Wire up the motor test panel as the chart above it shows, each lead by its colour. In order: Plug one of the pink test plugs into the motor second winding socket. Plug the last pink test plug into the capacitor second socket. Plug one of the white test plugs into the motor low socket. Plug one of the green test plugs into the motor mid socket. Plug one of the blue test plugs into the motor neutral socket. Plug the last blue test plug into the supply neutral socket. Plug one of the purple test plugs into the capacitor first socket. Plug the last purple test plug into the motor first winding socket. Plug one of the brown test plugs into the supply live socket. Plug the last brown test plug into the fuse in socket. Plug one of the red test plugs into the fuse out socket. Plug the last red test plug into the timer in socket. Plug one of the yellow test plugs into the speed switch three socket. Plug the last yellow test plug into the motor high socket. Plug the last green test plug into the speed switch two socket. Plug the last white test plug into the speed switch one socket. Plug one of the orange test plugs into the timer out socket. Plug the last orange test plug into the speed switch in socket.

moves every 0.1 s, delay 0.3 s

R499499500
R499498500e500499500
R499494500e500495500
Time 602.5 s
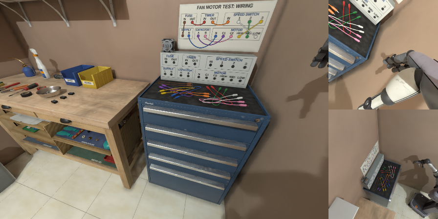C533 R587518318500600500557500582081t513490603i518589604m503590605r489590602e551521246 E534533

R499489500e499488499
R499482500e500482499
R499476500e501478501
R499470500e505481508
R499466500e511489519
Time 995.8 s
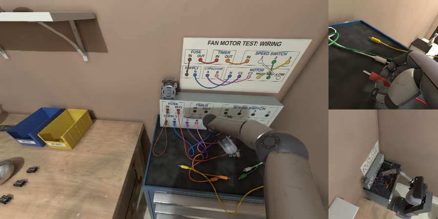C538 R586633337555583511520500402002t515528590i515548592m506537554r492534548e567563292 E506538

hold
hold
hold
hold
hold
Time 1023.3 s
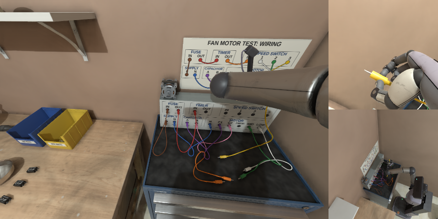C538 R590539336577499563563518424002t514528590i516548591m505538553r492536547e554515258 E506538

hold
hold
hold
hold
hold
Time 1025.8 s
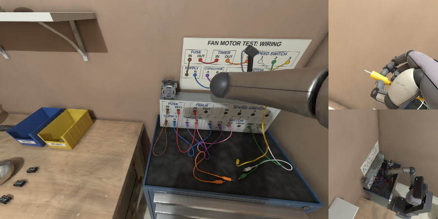C538 R590539336577499563563518424002t514528590i516548591m505538553r492536547e554515258 E506538

hold
hold
hold
hold
R508509498495500505500
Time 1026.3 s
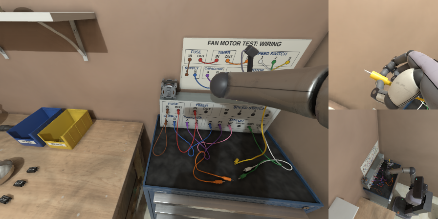C538 R590539336577499563563518424002t514528590i516548591m505538553r492536547e554515258 E506538

R518519496490500510500e513501495
R527528494486499514500
R531533493484498516500
R533537494483497517500
R534539494483496517500
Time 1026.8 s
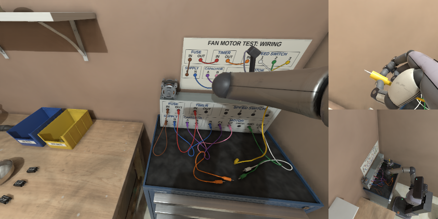C538 R594543335577509563561517423002t514529590i516548591m505538553r492536547e558516257 E506538

R534540496483494517500
R534541497484492516500
R534543498485490516500
R533544499485488515500
R531543501486485514500
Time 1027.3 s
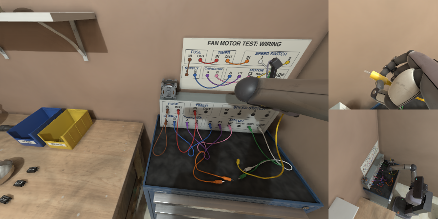C538 R607560333567541561562513423002t514529590i516548591m505538553r492536547e571520254 E506538

R528541503488483513500
R526538505490482512500
R523535507491481512500
R521532509492480511500
R518528511493479511500
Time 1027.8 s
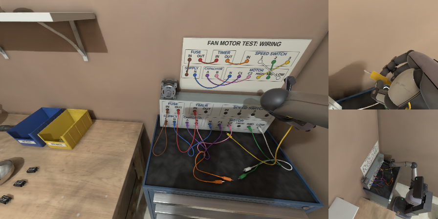C538 R619578333547564561572512432002t514529590i516548591m505538553r492536547e582526251 E506538

R515525512494479510500
R513523514495478510500
R511523518496478510500
R511524523496478510500
R511526529497479510500
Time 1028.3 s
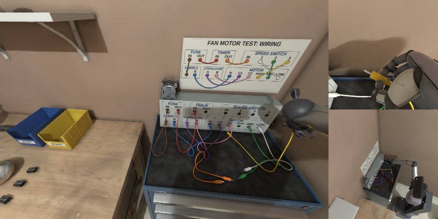C538 R628593338514578562587520455002t514529589i516548591m505538553r492536547e593537249 E506538

R511528535499480510500
R509526535501484509500
R506521532502488508500
R503513521
hold
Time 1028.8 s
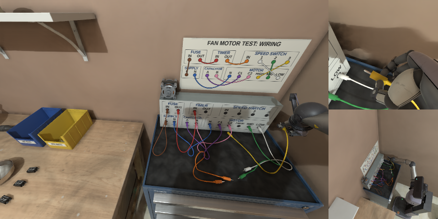C538 R632604349483580557593532482002t514529589i516548591m505538553r492536547e597549257 E506538

hold
hold
Rt501512495i502488492
hold
R499499504499499500500
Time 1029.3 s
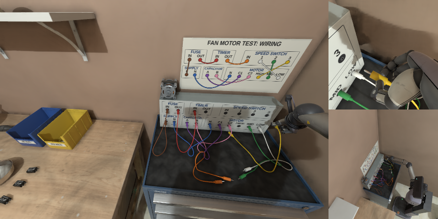C538 R633609356474578557592538490002t514529589i516548591m505538553r492536547e597554262 E506538

R500499511498499500500
R501500519497500500500
R502501523496500500500
R501501522
R500500518
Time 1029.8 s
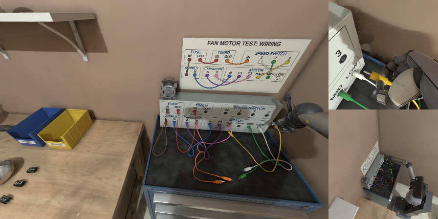C538 R633609358474579556592537490002t513529590i516548591m505538553r492536547e595556267 E506538

R499499512
R499499508
R499499505
R499499503
R499498502
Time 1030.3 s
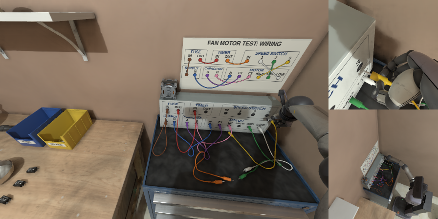C538 R635610365474580553592537489001t513529590i516548591m505538553r492536547e588562277 E506538

R499497501
R499496501
R498496501
hold
R498498502
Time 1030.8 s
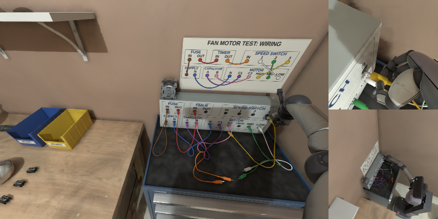C538 R635609367474580553592537489001t513529590i516548591m505538553r492536547e587564279 E506538

hold
Rt504512494
hold
hold
R498500499
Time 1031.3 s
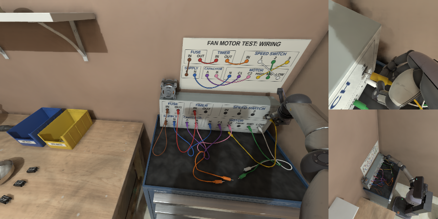C538 R635609368474580553592537489001t512529590i516548591m505538553r492536547e586565281 E506538

R498500496
R498500493
R498499491
hold
hold
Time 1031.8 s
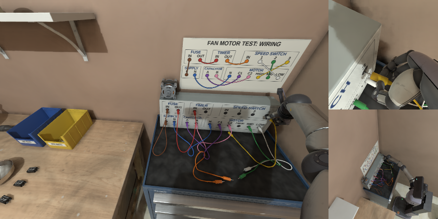C538 R635609367474580553592537489002t513529590i516548591m505538553r492536547e588563278 E506538

hold
R498499499
hold
hold
hold
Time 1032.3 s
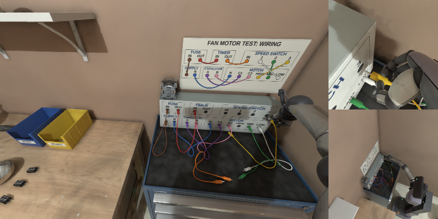C538 R634609365474580553592537489002t514529590i516548591m505538553r492536547e589561276 E506538

hold
R499503499500504500500
R500507499500507499500
R500507501499507499500
R500504502
R499501503500502500500
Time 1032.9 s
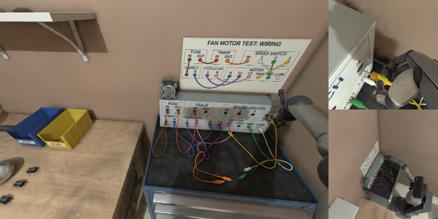C538 R634610365475580554592537487002t514529590i516548591m505538553r492536547e589561276 E506538

R499499503
R499498503
hold
R499498501
R498497500t504513493i502488493
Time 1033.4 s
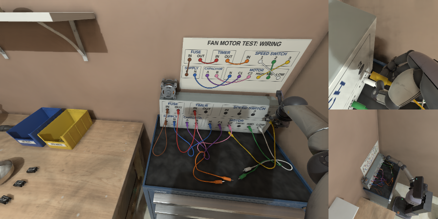C538 R635611366478581555591537482002t514529590i516548591m505538553r492536547e587563278 E506538

R498497500
R498496500
R498496500
R498496501
R498496501
